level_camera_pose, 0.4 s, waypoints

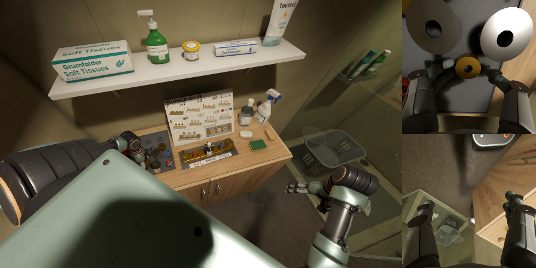R 436 647 138, 0 100 0, -85 0 53, 126, tips 0 -75 146, 12 74 147, -12 74 147. L -320 786 362, 0 100 -1, 29 -1 -96, 53, tips 0 35 145, 12 -35 146, -12 -35 146. Base. Head 32 54. Camera 1661, 0 81 59, 100 0 0
R609662284500600500415500553126t500500500i500500500m500500500 L420696340500600499529499404053t500500500i500500500m500500500 B500500500 E500500

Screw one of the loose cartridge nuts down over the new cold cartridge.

R609662285500600500415500553126 L420698341500600500529500404051t500498500i500502500m500502500
